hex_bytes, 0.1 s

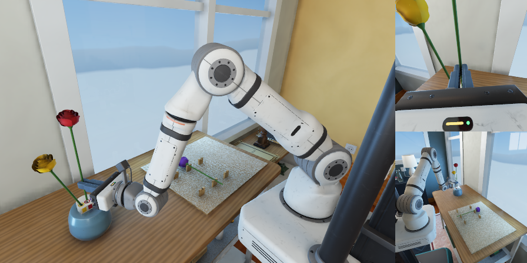R -315 442 539, -95 6 31, 31 -1 95, 4. Camera 616, 2 43 90, 100 -4 0

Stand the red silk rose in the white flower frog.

7CA804808801817812FF6
